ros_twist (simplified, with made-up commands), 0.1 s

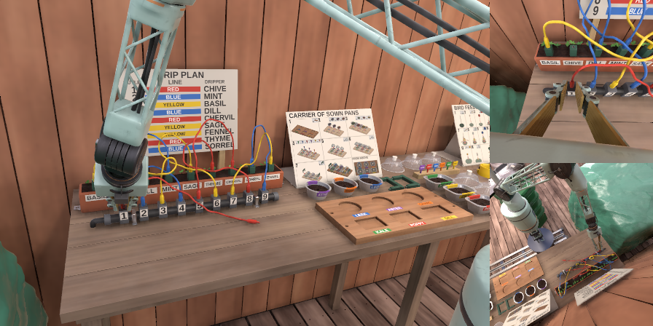R 575 -796 79, 1 -68 -74, -99 8 -9, 24. Base. Camera 593 164 602, -35 -85 -38, -93 36 6

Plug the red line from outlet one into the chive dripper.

twist: {linear: {x: 0.002, y: 0.006, z: 0.006}, angular: {x: 0.00, y: 0.00, z: 0.00}}
gripper: {position: 0.025}
cmd_vel: {linear: {x: 0.000, y: 0.000}, angular: {z: 0.00}}
